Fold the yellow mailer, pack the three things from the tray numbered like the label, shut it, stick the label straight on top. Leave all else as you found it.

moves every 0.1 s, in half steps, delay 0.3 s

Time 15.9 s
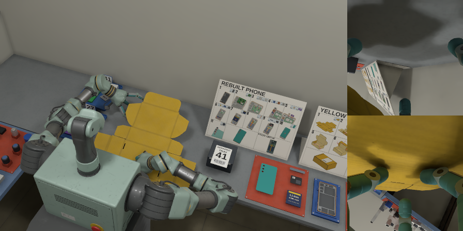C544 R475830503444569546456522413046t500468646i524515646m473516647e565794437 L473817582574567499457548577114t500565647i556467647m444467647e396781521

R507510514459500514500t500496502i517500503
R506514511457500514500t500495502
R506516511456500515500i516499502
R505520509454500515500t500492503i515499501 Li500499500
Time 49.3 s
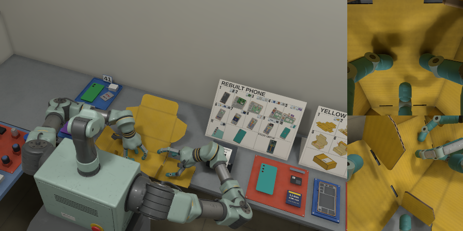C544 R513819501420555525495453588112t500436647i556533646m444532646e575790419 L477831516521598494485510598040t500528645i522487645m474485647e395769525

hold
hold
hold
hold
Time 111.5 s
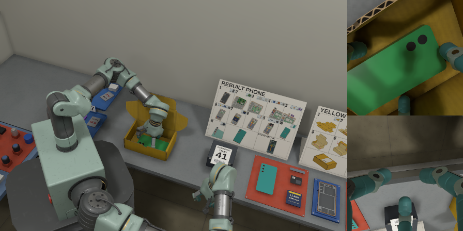C544 R550796438490597524440475576040t500472647i525514646m476514646e539752357 L491830539482598507408480534098t500555647i550470646m451470646e447748572

L496398498t500488499i484511499m516511499e498434505
L488388497t500488498i485510498m515510498e489428506
L460408497497500492500t500505500i505497500m495497500
L429434501494500484500t500506501i506496501m493496501
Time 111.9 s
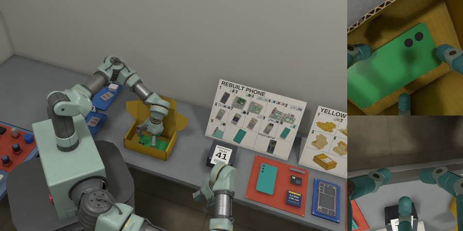C544 R550796439490597524440475576040t500472647i525514646m476514646e539752357 L491825540481598507408480534082t500549647i543475646m458475646e446746572

L389466507490500474500t500508501i509495501m490495501
L366484515488502468500t500502500i503498500m497498500
L355496525489510475500t500501500
L357498537493520486500t500499500i499500500m501500500
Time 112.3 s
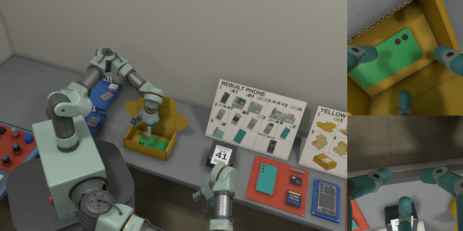C544 R550796438490597524440475576040t500472647i525514646m476514646e539752357 L484810539486599505407485534079t500548646i541476647m460476646e439736575

L362498548497530497500
L365498558500534500500i500501500m500501500
L372498566500534500500t500496500i495503500m505503500
L381498574500534500500t500497500i498501500m502501500
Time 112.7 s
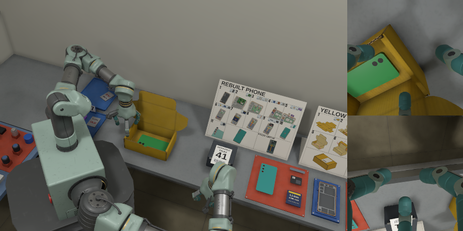C544 R550796439490597524440475576040t500472647i525514646m476514646e539752357 L461809544500600500409500541082t500549646i543475647m458475646e406739581

L399498589500534500500t500496500i495503500m505503500
L419498604501536503500t500499500i499500500m500501500
L440498620501536503500
L460498633502536501500t500499500i500501500m500500501
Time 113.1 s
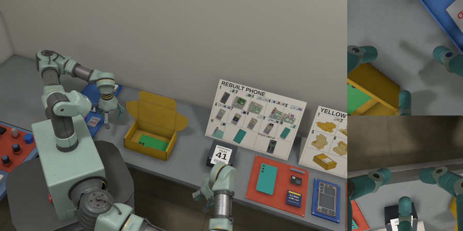C544 R550796439490597524440475576040t500472647i525514646m476514646e539752357 L440809555501600500419501558076t500546646i540477647m460477646e375742574

L470498640502536501500i500501500m501500500
L475496644502536501500t500499500m501500500e511498505
L477496645502536501500t500496499i495503499m505503499e525500513
L478496643503534499500t500498498i498501498m502501498
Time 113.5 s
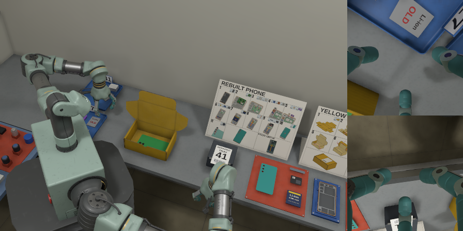C544 R550796439490597524440475576040t500472647i525514646m476514646e539752357 L431809573500600499430501572074t500545647i539478647m461478647e361743567

L480498638503536499500t500497500i496502500m504502499
L480504629502536501500t500499498i500500498m500500498
L482522613502536501500t500498499i497501499m502501499
L486538590502534501500t500495499i493504498m506504499
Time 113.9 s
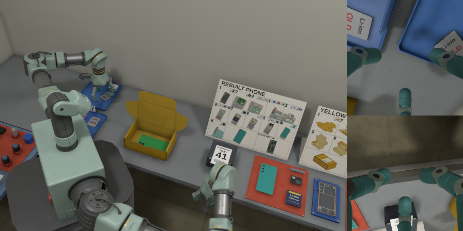C544 R550796439490597524440475576040t500472647i525514646m476514646e539752357 L426809601500600499448501586066t500542645i536480645m465480645e363743568

L490536557t500499500i499500500m501500500
L495518526503512499500t500497499i497502499m504502499
Lt500496499i496502499m505503498
Lt500497499
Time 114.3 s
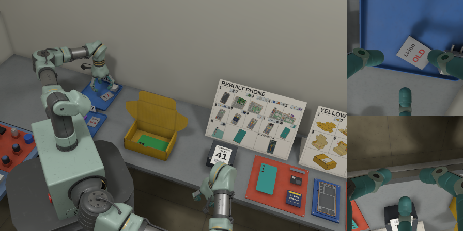C544 R550796439490597524440475576040t500472647i525514646m476514646e539752357 L424813618500600499465501594060t500539644i533481644m467481644e371742573

Lt500505500i506497500m494497500
L499496497502500501500i507496500
hold
L502512495m497498500
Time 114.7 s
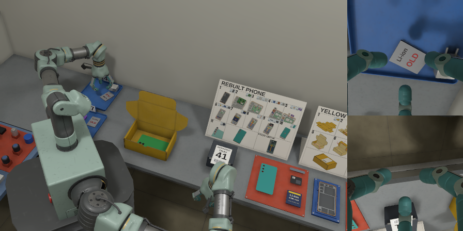C544 R550796439490597524440475576040t500472647i525514646m476514646e539752357 L423815622500600500470500595050t500535643i528484643m472484643e373742573

L507540490
L508562486
L508572486
L507564490
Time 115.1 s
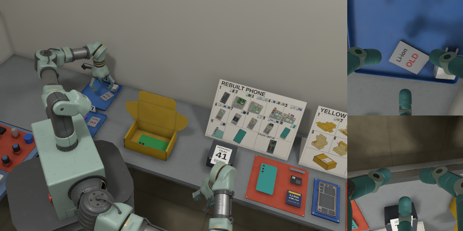C544 R550796439490597524440475576040t500472647i525514646m476514646e539752357 L423817621500600500470500595065t500541644i535480643m465480643e373742573

L503554493
L498536499
L489518506500502500500
L484502512
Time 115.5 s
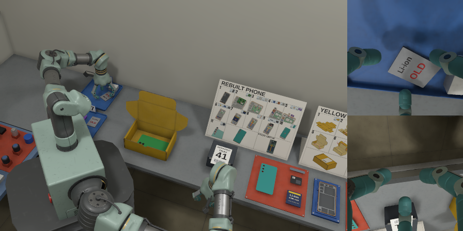C544 R550796439490597524440475576040t500472647i525514646m476514646e539752357 L425828620500600500470500595066t500541644i535480643m464480643e376743575

L481496513
L484496512
hold
L497498501
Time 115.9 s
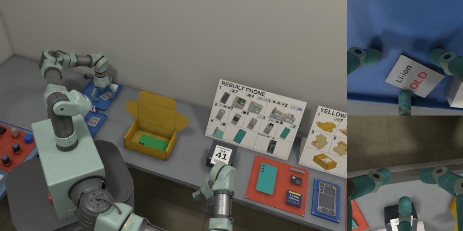C544 R550796439490597524440475576040t500472647i525514646m476514646e539752357 L423832621500600500470500596066t500541644i535480643m464479643e378744575

L503498493
L506500492
L503502493m501501500
L502504496t500499500i498501500m502501500
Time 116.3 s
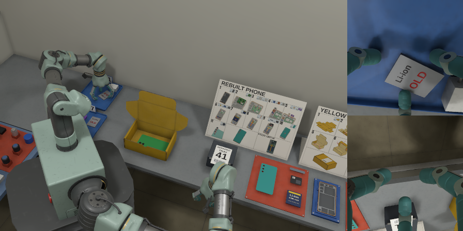C544 R550796439490597524440475576040t500472647i525514646m476514646e539752357 L422832623500600500471500596066t500541644i535480643m464479643e378744575

L500506496t500495499i494503499m506503499
L500508496t500494499i493503499m507504499
L499512497
L499514497t500496499i494503499m504502499
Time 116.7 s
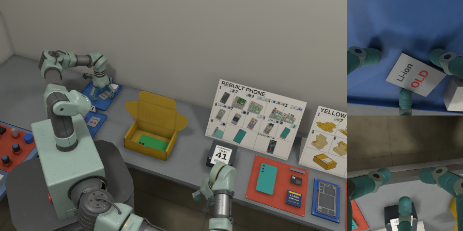C544 R550796439490597524440475576040t500472647i525514646m476514646e539752357 L422832622500600500470500596065t500541644i536480643m465480643e378744575

L499514497i495502499
Li496502499m503502499
L499514497t500495498i496502498m504502498
L499512497
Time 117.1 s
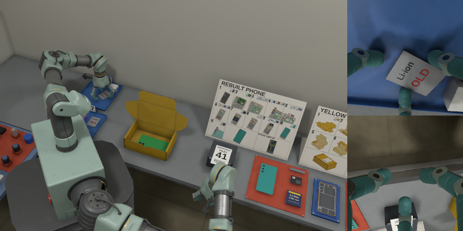C544 R550796438490597524440475576040t500472647i525514646m476514646e539752357 L422833622500600501470499595058t500539643i532482642m469482642e379744575

L500504496
L500496496
L501488494t500496499i499501499m502502499
L501466494496498498500t500496498m501502498
L500434496498494499500t500497498i499500498m501502498
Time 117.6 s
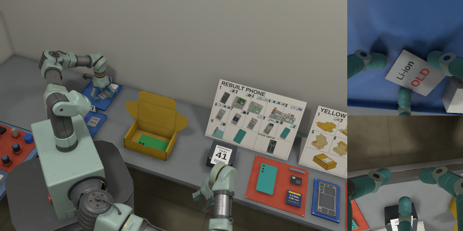C544 R550796438490597524440475576040t500472647i525514646m476514646e539752358 L422833622500600502470498595053t500538641i528484640m471482640e379744575

L499410493500490500500i499500498m501501498
L499402488500488500500t500499499
L502410475500488500500t500500497i500500495m501500495
L505422459500488500500t500496496i504498500m496497500
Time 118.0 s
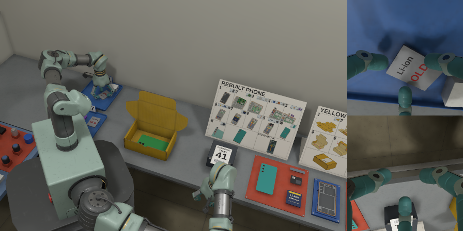C544 R550796439490597524440475576040t500472647i525514646m476514646e539752357 L423829622500600500469500595047t500534639i527485639m473485638e377743575

Re500500504 L510440428500488500500t500499497i500500499m500500499e462502483
L512462414500488500500t500498497i499501498m501501498
L509480432t500498498i498501497m502501497
hold
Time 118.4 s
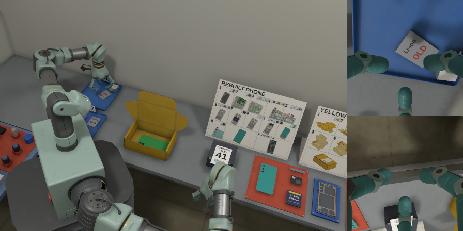C544 R550796439490597524440475576040t500472647i525514646m476514646e539752357 L423814619500600500463500593046t500532636i527484635m474485635e371741572

Lt500498499i497502499m503502499
L501498498
hold
Lt500497500i498501499m502501499
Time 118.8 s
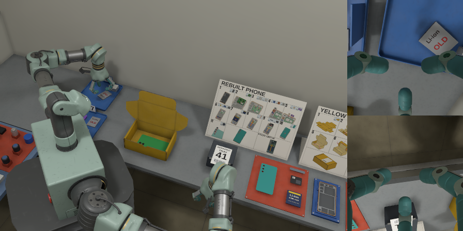C544 R550796439490597524440475576040t500472647i525514646m476514646e539752357 L425810608500600501458499591043t500529633i526485633m474485633e366742570

L498496499t500496499i498501498
L496502509500504500500t500499499i500500499m500500499
L495508522500506500500t500504500i504498500m497498500
L493512530500508500500t500507502i506496502m494496502
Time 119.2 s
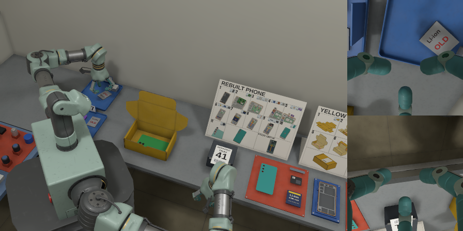C544 R550796439490597524440475576040t500472647i525514646m476514646e539752357 L425810608500600500458500591038t500528632i523487633m477487633e366742570

L492512532500510500500t500505501i505497501m495497501
L491510531500510500500t500506504i506497504m494497504
L491510529501510498500t500503503i505497505m495497505
L491508529503510499500t500505505i505497506m495497506
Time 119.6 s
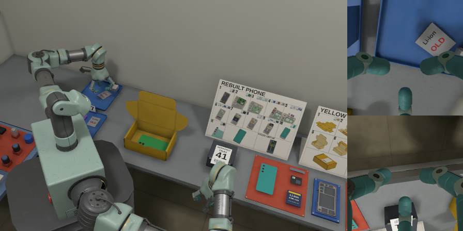C544 R550796439490597524440475576040t500472647i525514646m476514646e539752357 L424811611500600500460500592042t500529632i525485632m475486633e367742571

L491510529502510501500t500503503i503498504
L490510528500510500500t500507507i504498506m496498505
L490508526500508500500t500505505
L494504517t500503503
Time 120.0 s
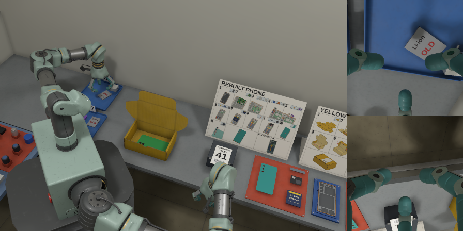C544 R550796439490597524440475576040t500472647i525514646m476514646e539752357 L423813616500600500466500594056t500535637i532482638m468482638e369742572

hold
hold
hold
hold
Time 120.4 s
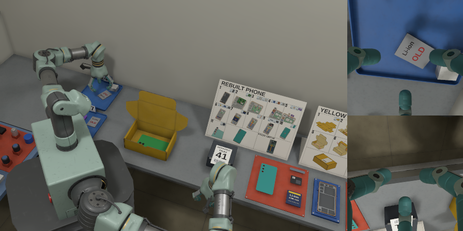C544 R550796439490597524440475576040t500472647i525514646m476514646e539752357 L422815621500600500470500595066t500541643i536479643m464480643e372742573

hold
hold
hold
L498496495
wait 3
